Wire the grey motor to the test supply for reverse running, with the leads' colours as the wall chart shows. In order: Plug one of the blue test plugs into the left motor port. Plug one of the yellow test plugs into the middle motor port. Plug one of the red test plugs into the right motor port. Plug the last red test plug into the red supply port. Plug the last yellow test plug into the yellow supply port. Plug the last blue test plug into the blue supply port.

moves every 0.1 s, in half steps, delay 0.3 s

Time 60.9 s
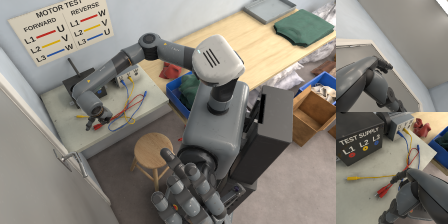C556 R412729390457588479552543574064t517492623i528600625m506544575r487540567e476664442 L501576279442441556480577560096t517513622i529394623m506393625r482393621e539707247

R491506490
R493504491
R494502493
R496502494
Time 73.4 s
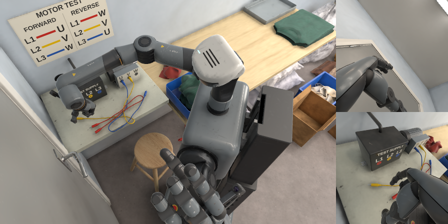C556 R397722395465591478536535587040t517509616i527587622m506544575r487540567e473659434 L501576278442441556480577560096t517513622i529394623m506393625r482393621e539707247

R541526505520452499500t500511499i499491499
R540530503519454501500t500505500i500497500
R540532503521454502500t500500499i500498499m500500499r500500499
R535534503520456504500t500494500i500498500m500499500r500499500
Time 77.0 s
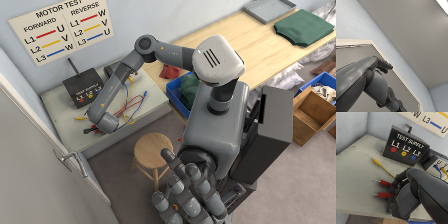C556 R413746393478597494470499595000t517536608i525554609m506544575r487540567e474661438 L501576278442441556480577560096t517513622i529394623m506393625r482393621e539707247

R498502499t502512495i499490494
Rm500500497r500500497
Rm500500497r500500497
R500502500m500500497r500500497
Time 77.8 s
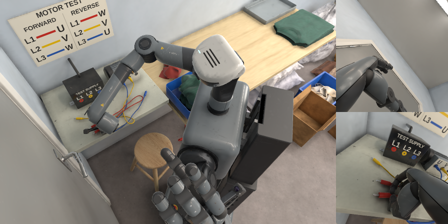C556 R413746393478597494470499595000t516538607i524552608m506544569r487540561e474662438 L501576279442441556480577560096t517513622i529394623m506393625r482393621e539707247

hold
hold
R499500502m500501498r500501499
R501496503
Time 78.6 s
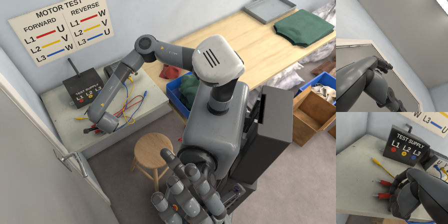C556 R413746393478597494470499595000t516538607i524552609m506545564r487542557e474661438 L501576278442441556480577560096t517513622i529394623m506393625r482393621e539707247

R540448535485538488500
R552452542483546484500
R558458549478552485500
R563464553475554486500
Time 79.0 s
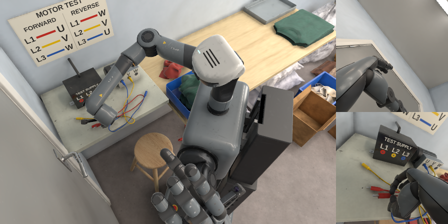C556 R418736397481598492485506599000t516538607i524552609m506545563r487542557e476657442 L501576278442441556480577560096t517513622i529394623m506393625r482393621e539707247

R568472557474554490500
R570478558475554492500
R571484560474554494500
R571490560474552496500
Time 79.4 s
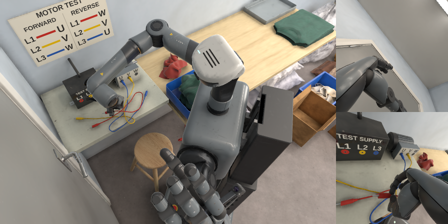C556 R434726408484597479529524593000t516538607i524552609m506545563r487542557e488655459 L501576278442441556480577560096t517513622i529394623m506393625r482393621e539707247

R573494561473554498500
R573496561471554502500
R571500560473554504500
R570506562476552507500
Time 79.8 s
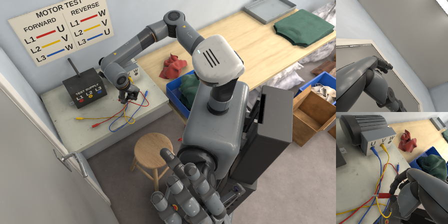C556 R447724419477592470558538572000t516538607i524552609m506545563r487542557e502655471 L501576279442441557480577560096t517513622i529394623m506393625r482393621e538707247

R565514563477550508500
R558520560479548509500
R547524551482540508500
R531524540486528507500
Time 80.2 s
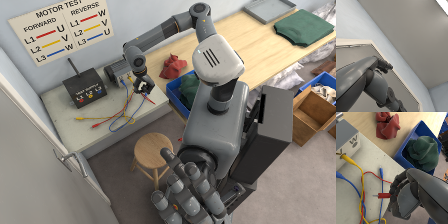C556 R462724432459584465578552535000t516538607i524552609m506545563r487542557e529653482 L501576279442441557480577560096t517513622i529394623m506393625r482393621e538707247

R516520526494516504500
R506514513497506501500
R500508504
R499504502
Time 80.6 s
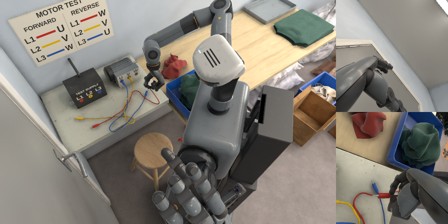C556 R471729442445577468580560507000t516538607i524552609m506545563r487542557e551648481 L501576279442441557480577560096t517513622i529394623m506393625r482393621e539707247

hold
hold
R495500507500502500500
R487502516500504500500
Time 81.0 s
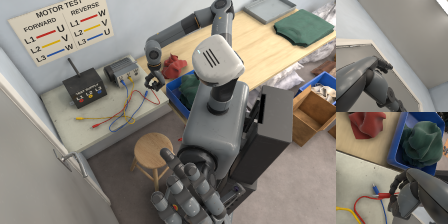C556 R471731443444577468580560506000t516538607i524552609m506545563r487542557e553647481 L501576279442441556480577560096t517513622i529394623m506393625r482393621e539707247

R478504528498506499500
R471508540498508499500
R467512545496508499500
R467516545497508497500
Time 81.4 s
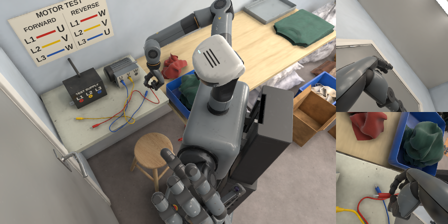C556 R469731445444577469580560504000t516538607i524552609m506545563r487542557e552648481 L501576278442441556480577560096t517513622i529394623m506393625r482393621e539707247

R470514542499508497500
R473510536500506500500
R478506528e482504502
R486502520e485500500
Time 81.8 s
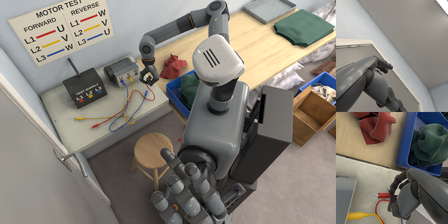C556 R462734456443577471581558497000t516538607i524552609m506545563r487542557e547651483 L501576279442441556480577560096t517513622i529394623m506393625r482393621e539707247

R488500515
R491500512
R494500510
R495500507
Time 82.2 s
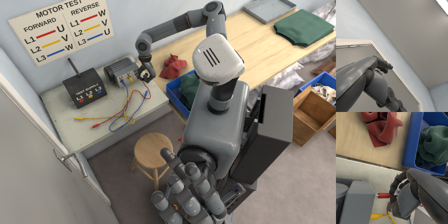C556 R458735461443577472581559496000t516538607i524552609m506545563r487542557e545652483 L501576279442441556480577560096t517513622i529394623m506393625r482393621e537707247

hold
hold
hold
R494500510
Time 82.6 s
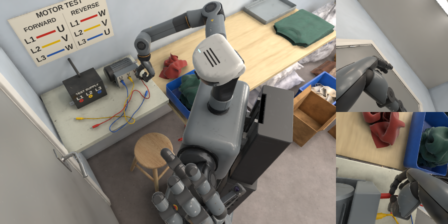C556 R457735462443577472581559496000t516538607i524552609m506545563r487542557e544653483 L501576278442441556480577560096t517513622i529394623m506393625r482393621e537707247

R488500519
R485500522
R481498525
R481498525
R481500525t505510495i499488493r500501499
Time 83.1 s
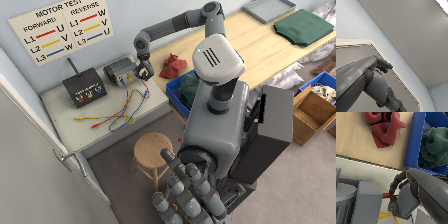C556 R456735464443577472581558496000t515539607i524552609m506545563r487542557e543653483 L501576278442441556480577560096t517513622i529394623m506393625r482393621e537707247

hold
R487500523
R494500510
R502500501
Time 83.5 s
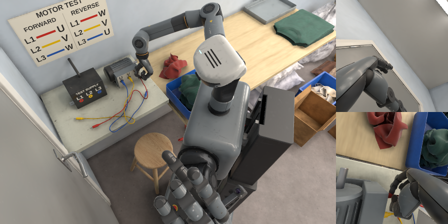C556 R455735465443577471581558496000t512541606i525554610m506545563r486543556e541654483 L502576277442441556480577560096t517513622i529394623m506393625r482393621e537707247

R503502497
R503500497
R503500497
hold
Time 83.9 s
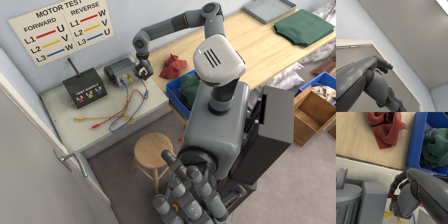C556 R455735465443577472581559496000t513540607i524553610m506545563r486543556e542653483 L501576278442441556480577560096t517513622i529394623m506393625r482393621e537707247

hold
hold
Rt505509495i499490493m500500501r500499501
Rt504502498i500499496m500499505r500498504
Rt503493501i501508499m500500506r500498507
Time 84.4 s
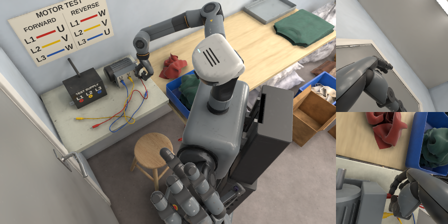C556 R455735465443577472581559496000t514539607i524552610m506545563r486543556e543653483 L501576279442441556480577560096t517513622i529394623m506393625r482393621e537707247

Rt503490502i501511500m500499508r500500507
Rt502490502i501511501m500500507r500500506
Rt501493500i500505500r500499504
Rt500498499
Rt500501499m500500501
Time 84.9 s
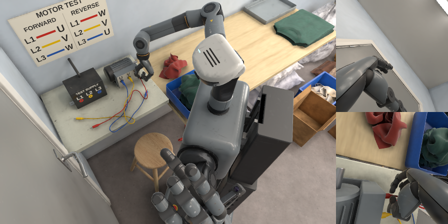C556 R456735464443577472581559496001t517534608i525559609m506544570r487541563e543653483 L501576278442441556480577560096t517513622i529394623m506393625r482393621e537707247

hold
hold
R502496501
R506492500
R513482499501496498500
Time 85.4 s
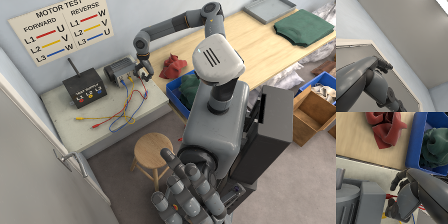C556 R456735464443577472581559496009t517529608i525564609m506544575r487540567e543653483 L501576278442441556480577560096t517513622i529394623m506393625r482393621e537707247

R521470496503490497500
R517460483507480494500
R507458466513468490500
R488464448518460488500
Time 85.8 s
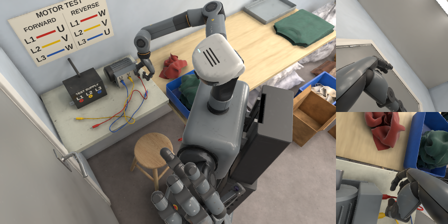C556 R458732464444578471581558498009t517529608i525564609m506544575r487540567e544652483 L501576279442441556480577560096t517513622i529394623m506393625r482393621e537707247

R469474432520454487500
R455484424522450489500e400514491
R449494424523450490500
R447500423524450493500
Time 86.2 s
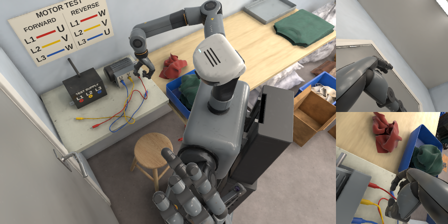C556 R458724456457584467582551524009t517529608i525564609m506544575r487540567e541651483 L501576279442441556480577560096t517513622i529394623m506393625r482393621e537707247

R446504425525450497500
R445506427526450500500
R445508427525450501500
R445512427525450503500
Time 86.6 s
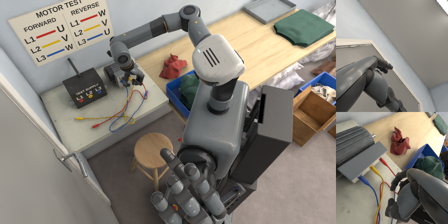C556 R447723440476592470569538562009t517529608i525564609m506544575r487540567e518654479 L501576278442441556480577560096t517513622i529394623m506393625r482393621e538707247

R445514427526450506500
R446518429525450508500
R446520431524450510500
R447526434521450513500
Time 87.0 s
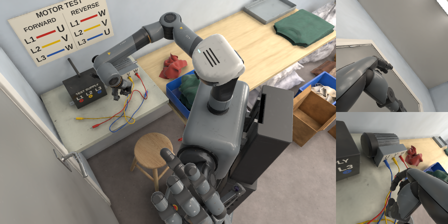C556 R435725424485597481539523589009t517529608i525564609m506544575r487540567e498656469 L501576279442441556480577560096t517513622i529394623m506393625r482393621e538707247

R450530435518452514500
R458534444516460513500
R468536457513470511500
R477532471506480507500
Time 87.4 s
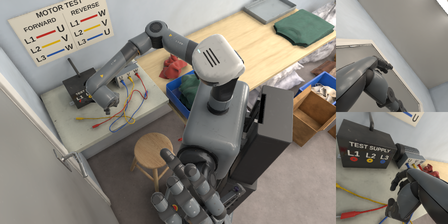C556 R423730410483598493502508600009t517529608i525564609m506544575r487540567e484656454 L501576278442441556480577560096t517513622i529394623m506393625r482393621e538707247

R486522486500490504500
R495514496
hold
R500500500500500500500
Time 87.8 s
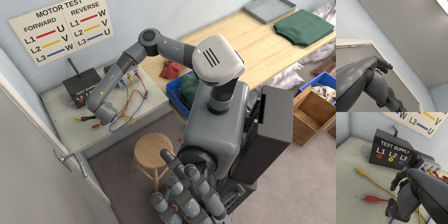C556 R415737402479598497482499598009t517529608i525564609m506544575r487540567e477659445 L501576278442441556480577560096t517513622i529394623m506393625r482393621e537707247

hold
R500500500
R496504499
R491508496500502500500
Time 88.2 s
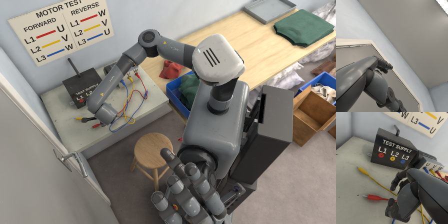C556 R415738401478597497481499598009t517529608i525564609m506544575r487540567e477660444 L501576279442441556480577560096t517513622i529394623m506393625r482393621e537707247

R483514493
R478524489500502500500
R480530490500502500500
R489528496
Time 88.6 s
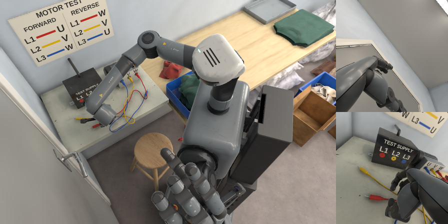C556 R414739401478597497482499598009t517529608i525564609m506544575r487540567e476660443 L501576279442441556480577560096t517513622i529394623m506393625r482393621e537707247

R496522499
R498514499
hold
R499504502
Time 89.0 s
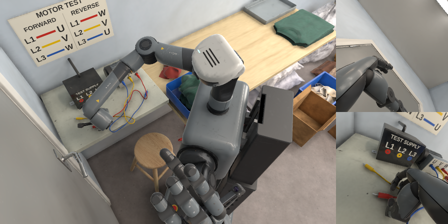C556 R410746399478598497483499599009t517529608i525564609m506544575r487540567e474665439 L501576278442441556480577560096t517513622i529394623m506393625r482393621e537707247

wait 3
Rt500503501i500495500
hold
Ri500495500
Rt500502500i500495500
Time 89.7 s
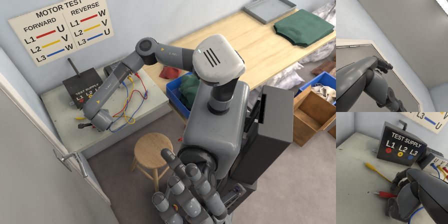C556 R410746399478597497483499598008t517529607i525564609m506544575r487540567e474665439 L501576278442441556480577560096t517513622i529394623m506393625r482393621e537707247

R500502504t500502500i500495500
Rt500503500i500495500
R499502502t500503501i500495500
Rt500501500i500499499
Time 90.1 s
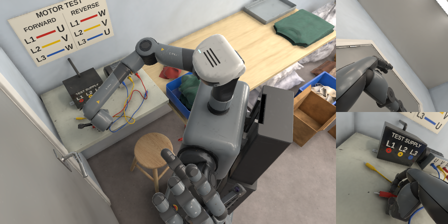C556 R410746399478597497483499598002t518532607i525557609m506544575r487540567e474665439 L501576278442441556480577560096t517513622i529394623m506393625r482393621e537707247

Rt501504498i500496496m500500498r500500498
Rt501508496i499492494m500500497r500500497
Rt501509496m500500497r500500497
Rt501506498i500494497m500500497r500500497
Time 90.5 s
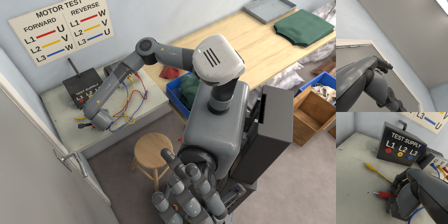C556 R410746399478597497483499599000t518534607i525553609m506544575r487540567e474665439 L501576278442441556480577560096t517513622i529394623m506393625r482393621e537707247

Rt501503500i500496499m500500497r500500497
Rm500500497r500500497
Rt501504499i500495498m500500497r500500497
R500500500500502500500t501506498i499493496m500500497
